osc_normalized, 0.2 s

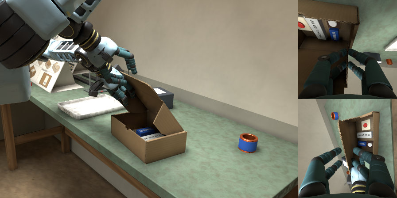R 400 7 254, 74 -1 -68, -67 17 -73, 26, tips 19 -21 131, 19 21 131, -19 21 131, -19 -22 131. L 468 118 133, 63 0 -78, -8 99 -7, 0, tips 18 7 130, 19 -6 131, -19 -7 131, -19 6 130. Base. Camera 12 -720 454, 52 79 -32, 84 -53 4

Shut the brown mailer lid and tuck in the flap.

[0.076, 0.075, -0.048, -0.075, -0.042, 0.080, 0.53, 0.000, 0.000, 0.000, 0.000, 0.000, 0.000, 0.000, 0.000, 0.000, 0.000, 0.000, 0.000, 0.000, 0.003, 0.000, 0.000, 0.000, 0.000, 1.00, 0.000, 0.000, 0.000, 0.000, 0.000, 0.000, 0.000, 0.000, 0.000, 0.000, 0.000, 0.000, 0.000, 0.000, 0.000]
